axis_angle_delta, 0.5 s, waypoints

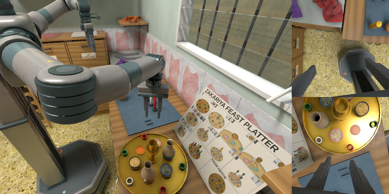R 499 -507 165, 0 -1 -100, -77 64 -1, 47. L 416 195 326, 0 0 -100, 0 -100 0, 128. Base. Camera 204 -938 633, 42 70 -57, 86 -51 0

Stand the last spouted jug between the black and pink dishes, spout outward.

right position: -0.1 22.1 -1.0; rotation: 0.03 0.02 -1.00 7.4
left position: 0.0 0.0 0.0; rotation: -0.98 -0.06 -0.19 0.1
base: 0.0 0.0 0.0
